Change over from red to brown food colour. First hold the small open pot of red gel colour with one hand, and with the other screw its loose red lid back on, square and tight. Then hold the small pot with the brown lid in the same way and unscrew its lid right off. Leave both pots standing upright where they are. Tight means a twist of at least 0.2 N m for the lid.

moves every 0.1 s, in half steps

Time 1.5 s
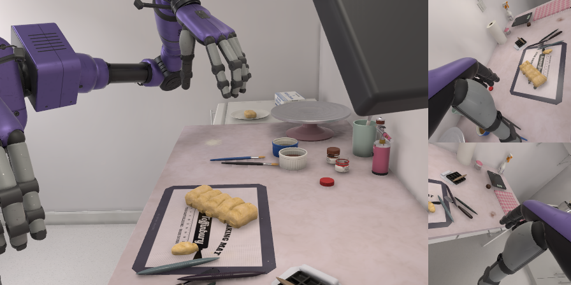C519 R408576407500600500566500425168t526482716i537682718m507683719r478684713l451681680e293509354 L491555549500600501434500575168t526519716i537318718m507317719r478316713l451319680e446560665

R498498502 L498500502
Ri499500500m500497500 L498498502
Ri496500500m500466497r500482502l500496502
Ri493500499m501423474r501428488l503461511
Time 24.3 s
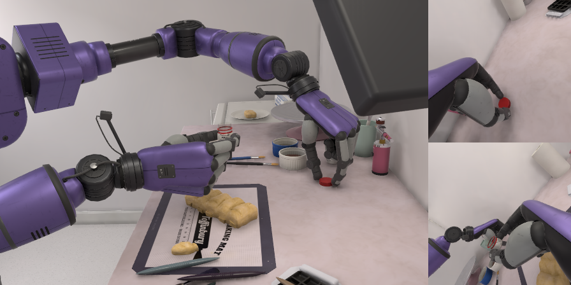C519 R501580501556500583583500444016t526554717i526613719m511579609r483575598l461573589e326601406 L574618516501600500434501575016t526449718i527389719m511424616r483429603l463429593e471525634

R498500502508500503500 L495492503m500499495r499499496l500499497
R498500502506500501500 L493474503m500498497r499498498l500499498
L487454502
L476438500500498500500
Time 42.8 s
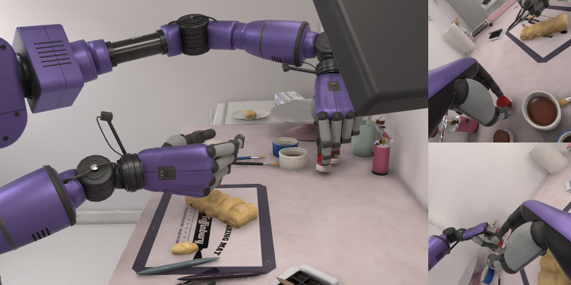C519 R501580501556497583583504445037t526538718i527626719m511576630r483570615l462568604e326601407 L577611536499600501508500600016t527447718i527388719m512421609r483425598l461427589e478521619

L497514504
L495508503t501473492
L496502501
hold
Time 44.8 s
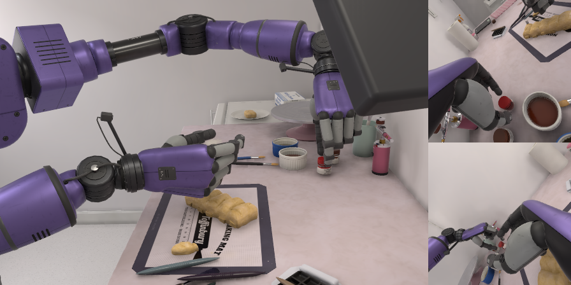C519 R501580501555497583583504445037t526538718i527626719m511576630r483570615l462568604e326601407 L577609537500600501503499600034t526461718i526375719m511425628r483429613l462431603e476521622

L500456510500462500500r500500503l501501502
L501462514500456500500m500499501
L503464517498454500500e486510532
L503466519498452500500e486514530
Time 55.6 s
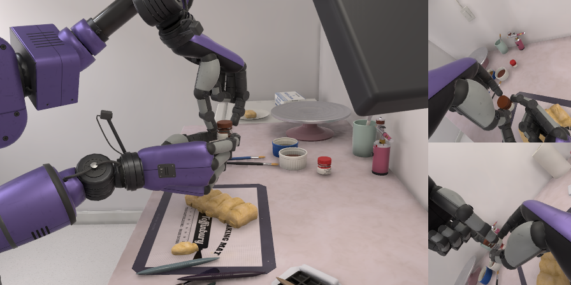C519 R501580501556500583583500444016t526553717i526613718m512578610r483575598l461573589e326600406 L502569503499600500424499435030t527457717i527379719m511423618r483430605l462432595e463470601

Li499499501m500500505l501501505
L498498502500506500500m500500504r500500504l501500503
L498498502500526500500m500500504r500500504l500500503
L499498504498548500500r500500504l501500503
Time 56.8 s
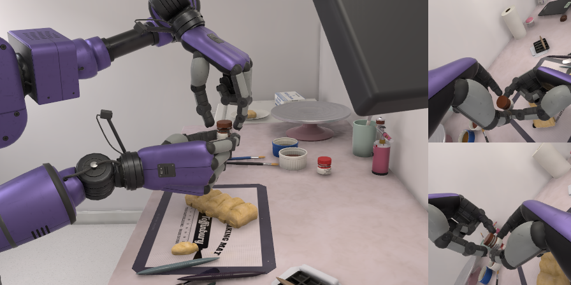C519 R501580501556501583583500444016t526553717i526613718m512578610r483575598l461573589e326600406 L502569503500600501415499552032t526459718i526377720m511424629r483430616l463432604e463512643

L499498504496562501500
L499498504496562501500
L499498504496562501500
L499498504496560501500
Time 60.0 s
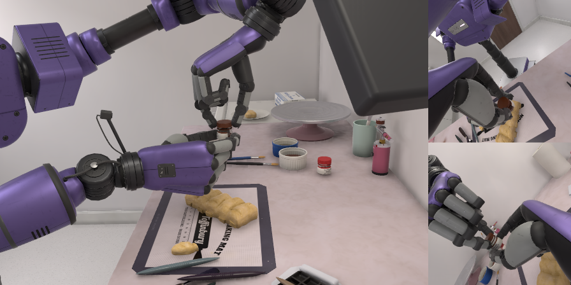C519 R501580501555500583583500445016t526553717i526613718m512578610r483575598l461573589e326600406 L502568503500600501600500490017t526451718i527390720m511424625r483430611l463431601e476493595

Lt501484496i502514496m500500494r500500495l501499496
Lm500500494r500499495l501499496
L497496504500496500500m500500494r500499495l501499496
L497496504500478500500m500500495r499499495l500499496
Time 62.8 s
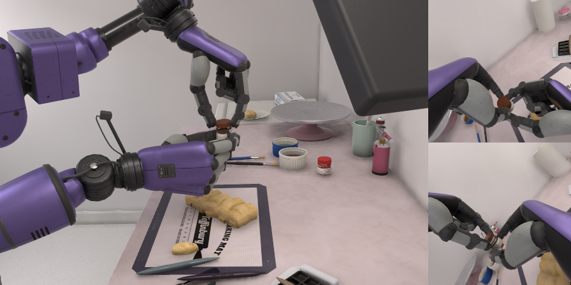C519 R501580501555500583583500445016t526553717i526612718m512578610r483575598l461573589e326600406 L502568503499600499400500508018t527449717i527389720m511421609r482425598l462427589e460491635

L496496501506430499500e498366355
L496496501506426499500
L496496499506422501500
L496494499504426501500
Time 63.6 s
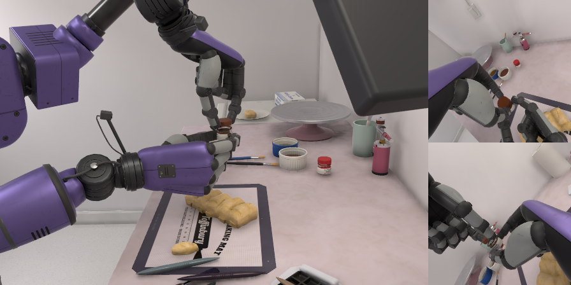C519 R501580501555500583583500445016t526553717i526612718m512578610r483575598l461573589e326600406 L502567503500600500429500429018t528449718i527389720m511421609r482425598l462427589e457461596

L497484504t500486497i502516496
L498484502
hold
hold
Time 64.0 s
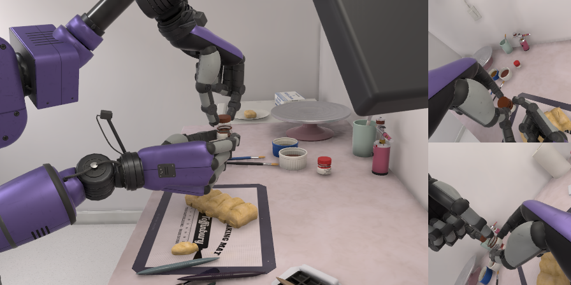C519 R501580501556500583583500444016t526553717i526612718m512578610r483575598l461573589e326600406 L502565502500600501429500430018t527450718i527390720m511421609r482425598l462427589e456460596

hold
hold
L506480503500502500500
L517466505502506500500e508504479
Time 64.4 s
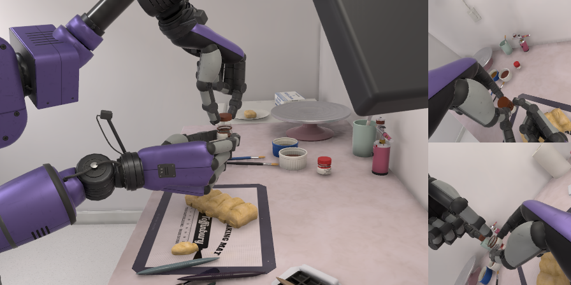C519 R501580501556500583583500444016t526553717i526612718m512578610r483575598l461573589e326600406 L503563503500600501428501431018t527450718i527390720m511421609r482425598l462427589e456460596

L541472510502516502500
L565496512504526503500
L585522514506536503500
L589540514506546503500
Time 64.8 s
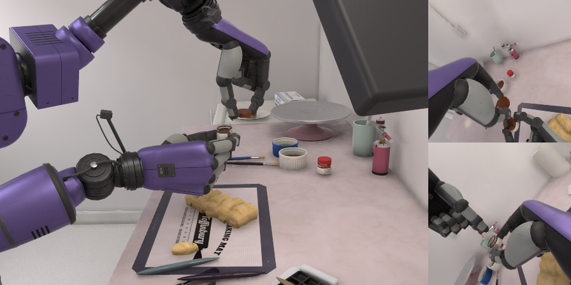C519 R501580501556501583583500444016t526553717i526612718m512578610r483575598l461573589e326600406 L518564505495600506414499450018t527450718i527390720m511421609r482425598l462427589e459465601

L583546513506550501500
L576546516505552497500
L569548513505552495500t499485496
L563550512505552495500
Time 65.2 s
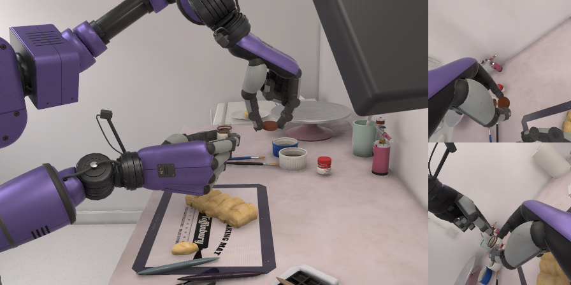C519 R501580501556501583583500444016t526553717i526612718m512578610r483575598l461573589e326600406 L535574508495599516401497488018t526450718i527390720m511421609r482425598l462427589e464476610

L561552511503552492500
L559552513503552492500
L556554514503552492500
L556556514501552492500
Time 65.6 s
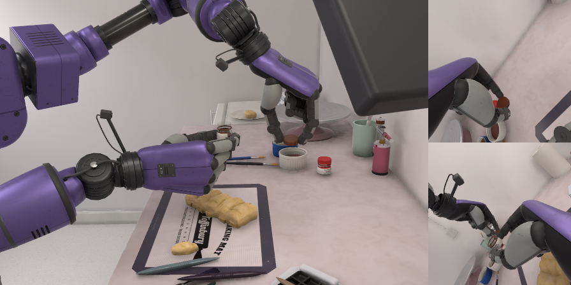C519 R501580501556501583583500444016t526553717i526612718m512578610r483575598l461573589e326600406 L549586510503597524405496529018t526450718i527389720m511421609r482425598l462427589e467487618

L558562517502552490500
L560566519502552490500
L560572519500550490500
L557574521498546489500
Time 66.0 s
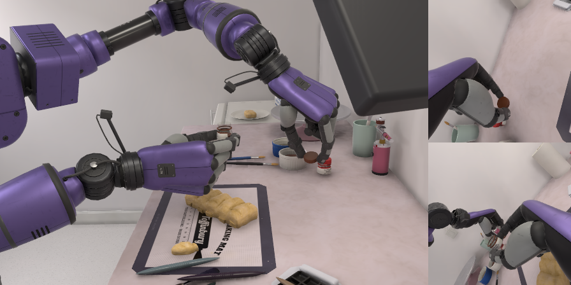C519 R501580501556501583583500444016t526553717i526612718m512578610r483575598l461573589e326600406 L563602513515595526424495564018t526450718i527389720m511421609r482425598l462427589e469500625

L547566521496534491500
L535552519496522491500
L522538512
L514530511495502495500
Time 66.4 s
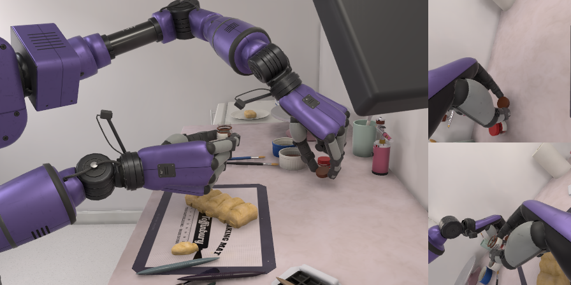C519 R501580501556501583583500444016t526553717i526612718m512578610r483575598l461573589e326600406 L571613516521595523434497575018t526450718i527389720m511421609r482425598l462427589e471507628

L510524510
L506520509
L502514509
L501508506
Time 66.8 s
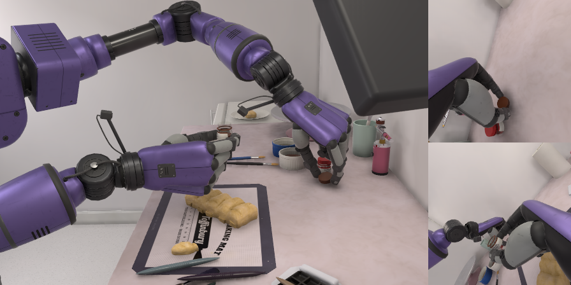C519 R501580501556500583583500444016t526553717i526612718m512578610r483575598l461573589e326600406 L573618517522595522434498575018t526450718i527389720m511421609r482425598l462427589e471510628

L499504506498500498500
hold
hold
Lt502489497i502511497
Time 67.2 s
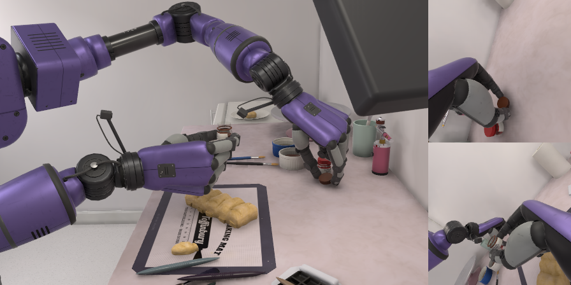C519 R501580501555500583583500445016t526553717i526612718m512578610r483575598l461573589e326600406 L573618517523595521434499575018t526450718i527390720m511421609r482425598l462427589e471511629

Lt501496499i501504499l500499500
Lt500501500i500499500l500500501
Lt499502500i499498500l500501500
Lt499503500i499496500l501501500
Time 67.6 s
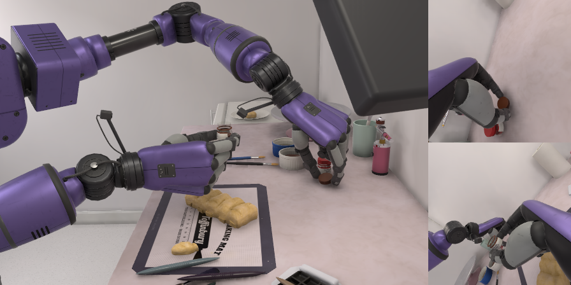C519 R501580501556500583583500444016t526553717i526612718m512578610r483575598l461573589e326600406 L573618517523595521434499575022t526453718i527388720m511421609r482425598l461427589e471511629

Lt500503500i500495500l501500500
L499498506t501510500i500486500m500502508r500503508l502502506
Lt501507500i500485500m500502507r500502506l501502506
Li499487500m500502513r500503511l501503510
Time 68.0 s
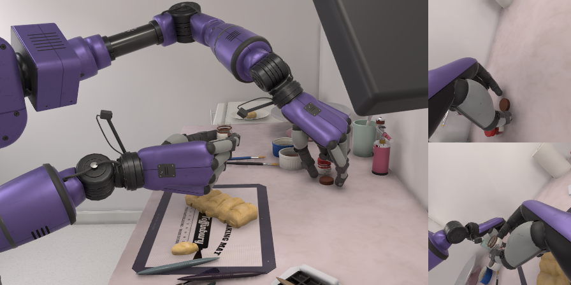C519 R501580501556500583583500444016t526553717i526612718m512578610r483575598l461573589e326600406 L573618517523595521434499575036t526461718i527375719m511423616r483427604l462430595e471511629

Li499492500m500500511r501502508l500501506
L497494504t500499500i500496500m500500511r500502508l500500505e515490462
L492478501i500499500m500501505r500500504l501500503e512484466
L484458497500498500500t500495499i501503499m500500503r499500503l502501504
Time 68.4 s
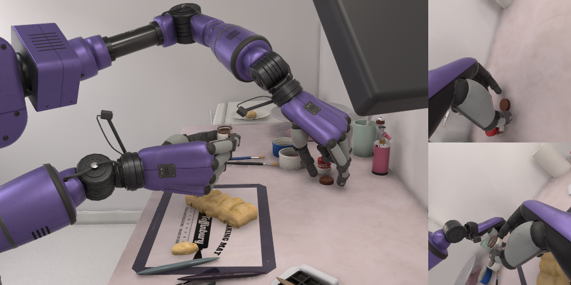C519 R501580501556501583583500444016t526553717i526612718m512578610r483575598l461573589e326600406 L572616516523595521434499575037t526460718i526369719m511424628r483429614l462431602e471512629

L473434491498496502500t501490498i501510499m500500496r500499497l501500499
L463422489497496506500t500501500i500503500m500499502r500500502l501501502
L452414487497494508500i500502501
L443412489496492509500i499500501
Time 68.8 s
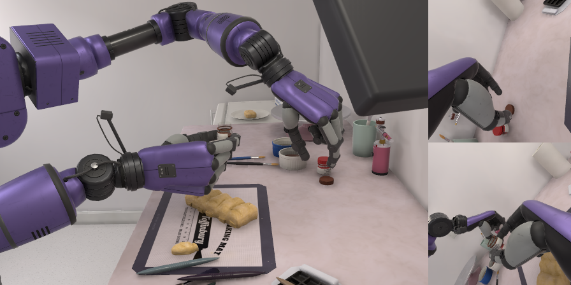C519 R501580501555500583583500445016t526553717i526612718m512578610r483575598l461573589e326600406 L564600512520596517431501572034t526459717i527374719m511424630r483429616l463432604e468510634

L432412492496490511500
L426414492495488513500
L422420492495488513500
L420424493495490513500
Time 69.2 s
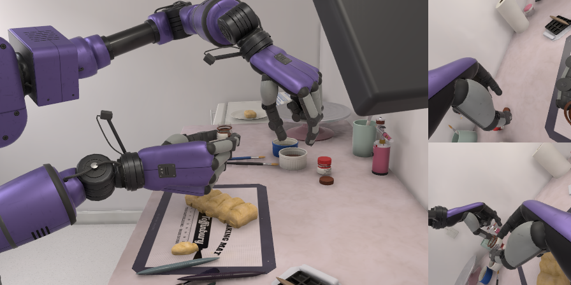C519 R501580501555500583583500445016t526553717i526612718m512578610r483575598l461573589e326600406 L547582508513598511425503566034t526460717i526375720m511424630r483429616l463432604e465509639

L415430497495490513500
L413434498495488515500
L409440495495490515500e498450477
Rt503531490m500501500 L405444495497492514500e498448477
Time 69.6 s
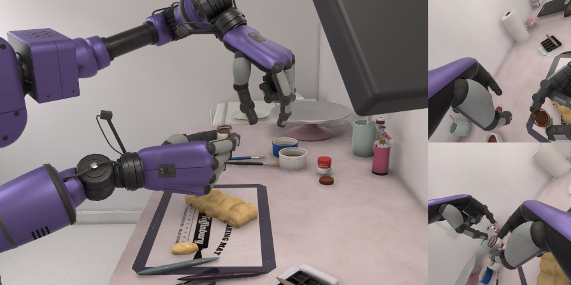C519 R501580501555500583583500445016t526553717i526612718m512578610r483575598l461573589e326600406 L528568505507600504420503559034t526460717i526375720m511424630r483429616l463432604e462511644

L401456496497492514500
L399464496498494512500
L413484498500496510500
L431502499502498509500
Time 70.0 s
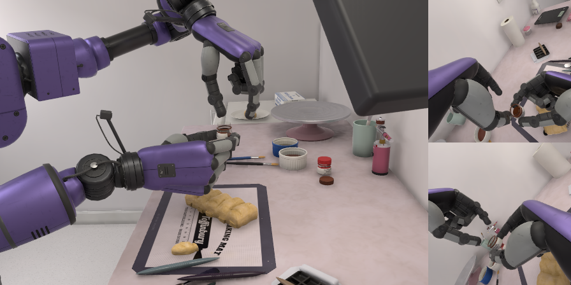C519 R501580501555500583583500445016t526553717i526613718m512579610r483575598l461573589e326600406 L508563503503600499416503555035t526460717i526375720m511424630r483429616l463432604e461511646

L453518501
L471524503
L485524503
L493520505
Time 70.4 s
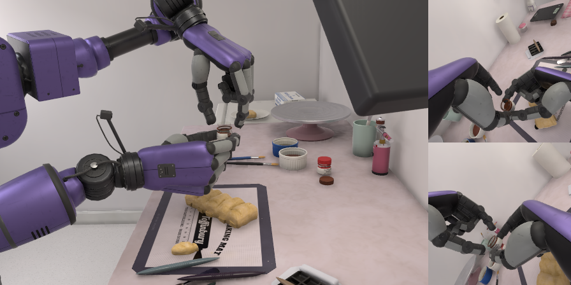C519 R501580501555500583583500445016t526553717i526613718m512579610r483575598l461573589e326600406 L503568503501600501416500555035t526460717i526375720m511424630r483429616l463432604e461511645

L495512505
hold
hold
hold
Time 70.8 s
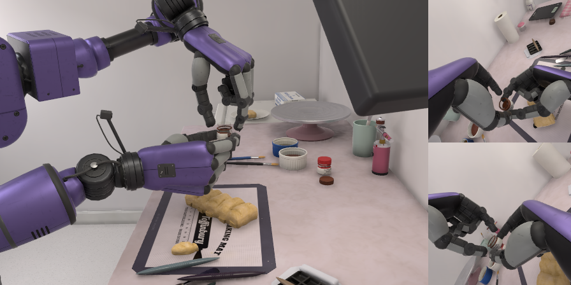C519 R501580501555500583583500445016t526553717i526613718m512579610r483575598l461573589e326600406 L502569503500600501417499555035t526460717i526375720m511424630r483429616l463432604e461512645

hold
hold
L499498506
hold
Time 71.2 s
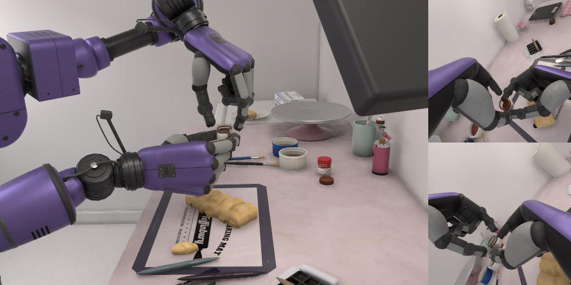C519 R501580501555500583583500445016t526553717i526613718m512579610r483575598l461573589e326600406 L502569503500600501417499555035t526460717i526375720m511424630r483429616l463432604e461512645

L499498506
hold
hold
L497498506498500500500t500495500i500505500
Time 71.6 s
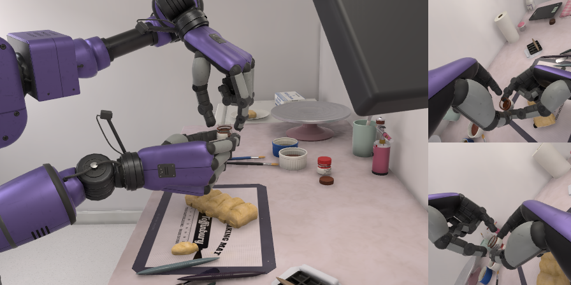C519 R501580501555500583583500445016t526553717i526613718m512579610r483575598l461573589e326600406 L502569503500600501417499555034t526460717i526375720m511424630r483429616l463432604e461512646

Lt500487500i500513500
Li500513500
Lt500489500i500513500
L497498504t500499500i500503499r500500499
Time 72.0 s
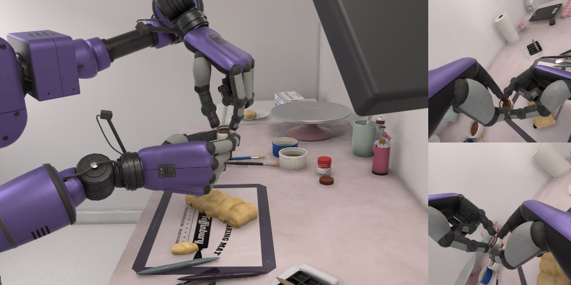C519 R501580501556500583583500444016t526553717i526612718m512579610r483575598l461573589e326600406 L502569503500600500417500555014t526447718i527389720m511423630r483429616l463432604e461514646

Lt501494499i501507498m500500497r500500497l500499498
Lt501488497i502513496m500501494r500500495l501500495
Lt501483495i502516495m500501494r500500495l501499495
Lm500500494r500500495l501499496
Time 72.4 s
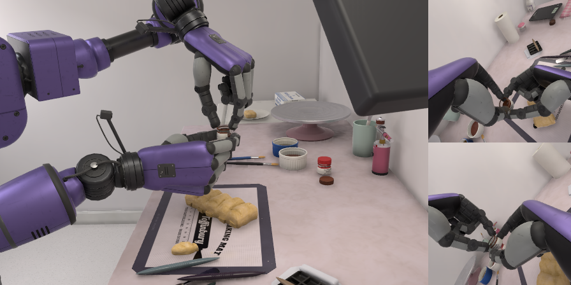C519 R501580501556500583583500444016t526553717i526612718m512579610r483575598l461573589e326600406 L502569503500600500417500555012t527445717i527391719m511424625r483430611l463431599e461514646

Lt501483495i502517495m500500494r500500495l501499496
Rt502524493i503480494 Lm500500495r500499495l501499496
Rt501508498i501493498 Lm500500495r499499495l501499496
Rt500499500i500501500 Lm500500495r499499495l500499496
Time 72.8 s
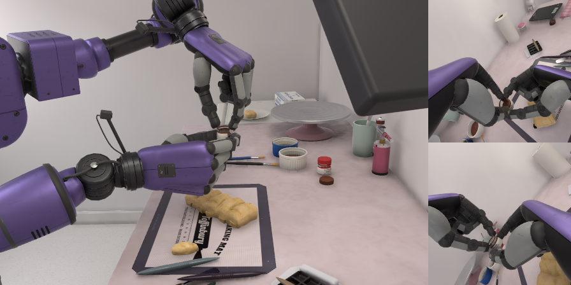C519 R501580501556500583583500444018t526552717i526613718m512579610r483575598l461573589e326600406 L502569503500600500417500555012t527445717i527391719m512423618r483429604l463429594e461514646

Rt500498500i500502500 Lm500500495r499499495l500499496
Rt500497500i500503500 Lm500500495r500499496l500499496
Rt500497500i500504500 Lm500499495r500498497l500499497
Rt500486500i500512501m500496506r500500505l501496504
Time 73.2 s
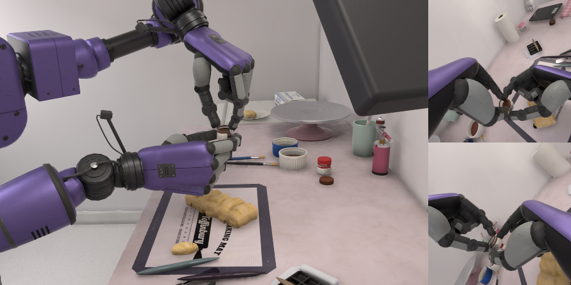C519 R501580501556500583583500444024t526548718i526618719m512579610r483575598l461573589e326600406 L502569503500600500417500555012t526445717i527391719m512422611r483428599l462428589e461514646

Rt501488500i500509501m499499510r500498506l500498504 Lm499498498r499497498l500499499
Rt501492500m499499510r500496512l501497509
Rm499500511r499499507l501499506
Rm500499509r499500506 L501496506
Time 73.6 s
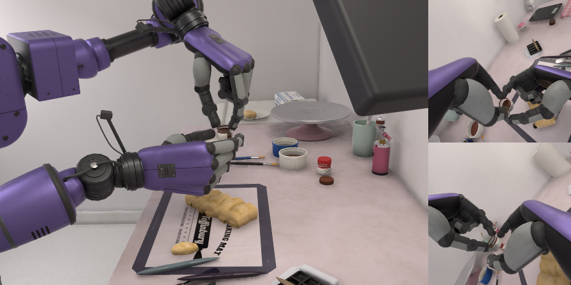C519 R501580501555500583583500445037t527537718i526626719m511576624r482572609l462569598e326600406 L502569503500600500417500555013t526445717i527391719m511421610r482426598l461427589e461514646

Rm500499506r500500504l501500503 L509488518
Rm500500504r500500504l501500503 L521478530
Rr500500503l501500503 L539474542
Rm500501502r500499502l500500503 L556478551500496502500
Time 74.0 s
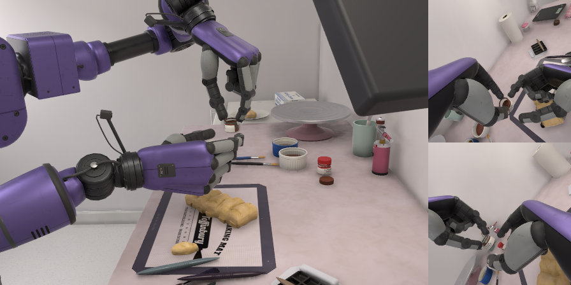C519 R501580501556500583583500444037t527537718i527626719m511575629r482572614l462569602e326600406 L509565509500600499417501555013t526445717i527391719m511421610r482425598l461427589e461521648

Rr500499502 L571488558500494502500
Rr500499501l501499502 L582498564502494500500
Rr500499501 L588506565504492499500
L588512563504490499500
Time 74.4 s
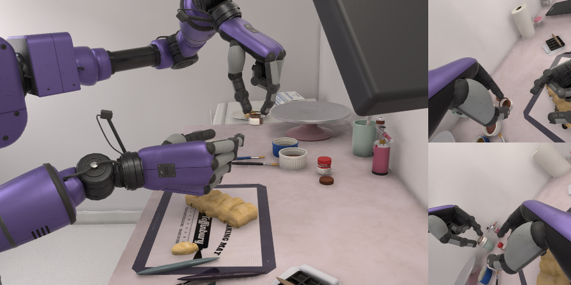C519 R501580501556501583583500444038t527537718i527626719m511576630r483570616l463568604e326600406 L527566521498600498414499551013t526445717i527391719m511421610r482425598l461427589e462538650

L586516561503490496500
L587520559503490496500
L587526557503490494500
L586530554503490494500
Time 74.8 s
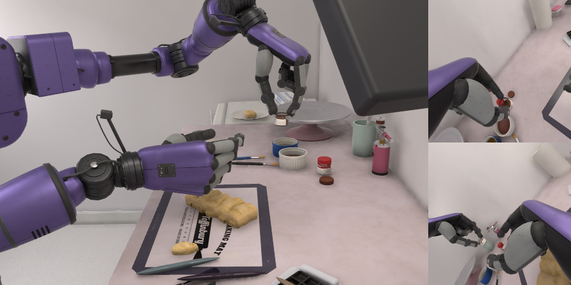C519 R501580501556501583583500444038t527537718i527626719m511576630r483570616l463568604e326600406 L547571533498600499411498546013t526445717i527391719m511421610r482425598l461427589e462546649

L583534556503488494500
L582538554503488494500
L580544551503490494500
L578546551501490492500
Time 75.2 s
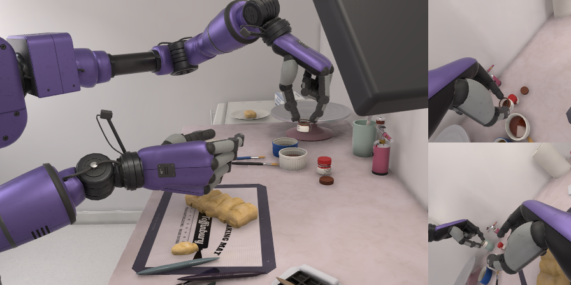C519 R501580501556501583583500444038t527537718i527626719m511576630r483570616l463568604e326600406 L565581543496600500409496541013t526445717i527391719m511421610r482425598l461427589e462545649

L574550550499488492500
L571558548499488492500t503484496i502516496r500499499
L565568545499490492500e505438495
L558570541499492492500e508446489
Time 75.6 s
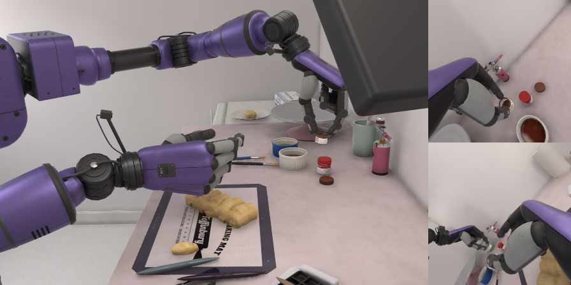C519 R501580501556501583583500444038t527537718i527626719m511576630r483570616l463568604e326600406 L581595552495600501407496535013t526445717i527391719m511421610r483425598l461427589e462538649

L542564534499492492500
L532558526
L517546515
L506532511
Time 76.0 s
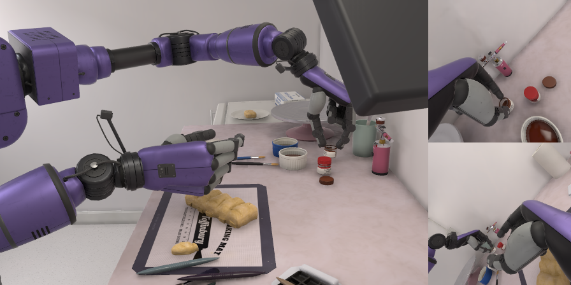C519 R501580501556501583583500444038t527537718i527626719m511576630r483570616l463568604e326600406 L588607556496600501406496533013t526445717i527391719m511421610r483425598l461427589e463536648

L501522508
L497518508499498494500
L495512507
L494510509
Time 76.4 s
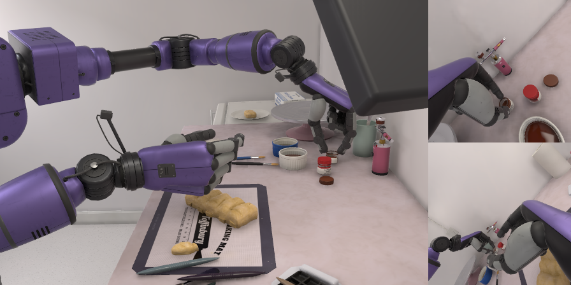C519 R501580501556500583583500444038t527537718i527626719m511576630r483570616l463568604e326600406 L589612556499600500405499532013t526445717i527391719m511421610r483425598l461427589e462539649

hold
hold
hold
hold
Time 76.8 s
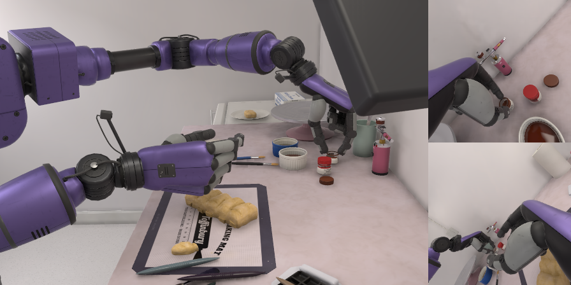C519 R501580501555500583583500445038t527537718i527626719m511576630r483570616l463568604e326600406 L589612556500600500405500532013t526445717i527391719m511421610r483425598l461427589e462540649

Lt502488497i502512497
L492500509t501496499i501504499
Lt500501500i500499500
Lt500502500i499498500
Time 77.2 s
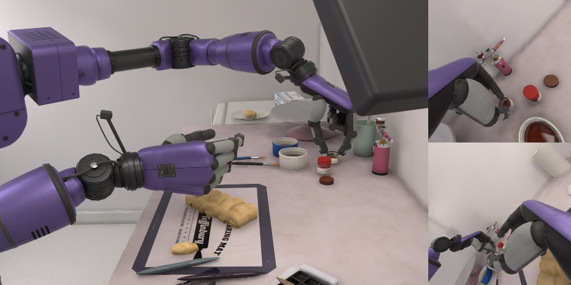C519 R501580501556500583583500444038t527537718i527626719m511576630r483570616l463568604e326600406 L589612556500600500405500532015t526447717i527390719m511421610r483425598l461427589e462539649

Lt500503500i499497500
Lt500504500i499496500
Lt500512500i500488500m500504506r500503507l501503506
Li500489500m500501506r500502506l501502506
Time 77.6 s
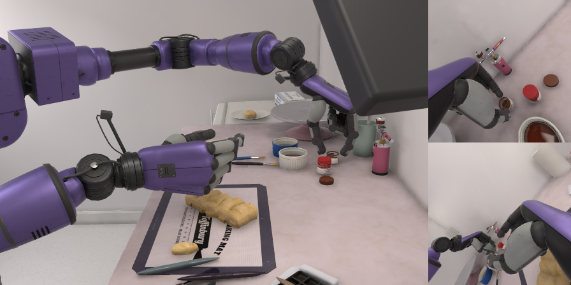C519 R501580501555500583583500445038t527537718i527626719m511576630r483570616l463568604e326600406 L589613556499600500405499532027t526455717i526381720m511424613r483427602l462429592e462539649

Lm500502513r500503512l501503510
Lm500500511l500501506
Lm500498507r500499506l500500505
Lm500500504r500500504l501500503
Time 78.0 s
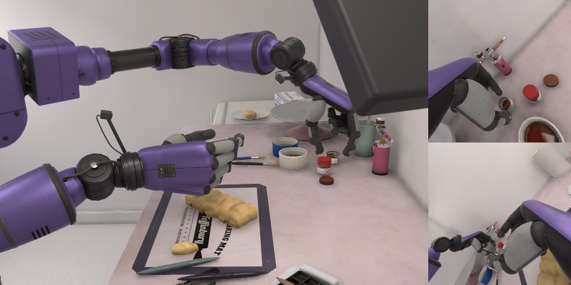C519 R501580501555500583583500445038t527537718i527626719m511576630r483570616l463568604e326600406 L589613556499600500405499532034t526460717i527376720m511423625r483428612l462430600e462539649

R498498502 L490492510m500500504l501500503
R494494497 L490474510m500500504
R490488490 L492454509m500500503r500501502l501501502
R484484485 L492430509
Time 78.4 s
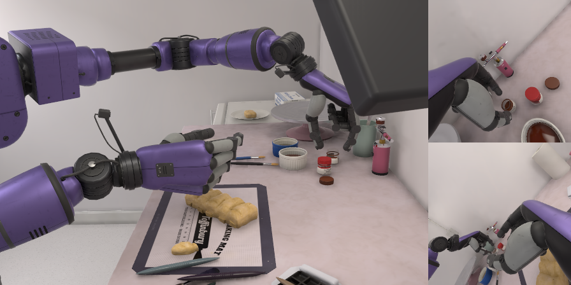C519 R500579499556500583583500444038t527537718i527626719m511576630r483570616l463568604e326600405 L589607556500600500405500532034t526460717i527376720m511424629r483429615l463431603e462540649

R481482480 L490414508
R482480478 L492398509
R480476478e493472462 L494392509
R480476474e491472462 L492390509
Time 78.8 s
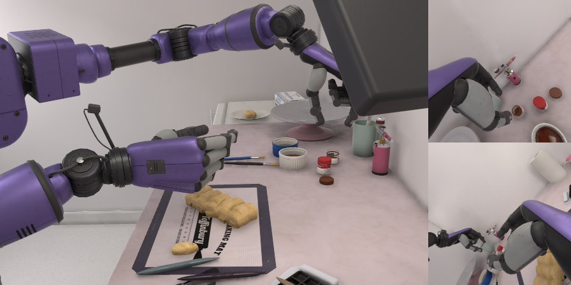C519 R496574494556501583583500444038t527537718i527626719m511576630r483570616l463568604e323597398 L589585556500600500405500532034t526460717i527376720m511424629r483430615l463432604e463531648

R480476476e492474466 L493398507
R485482483e493478470 L495418507
R488486490e496482477 L497438506500500500500
R491490492e497486483 L497454508
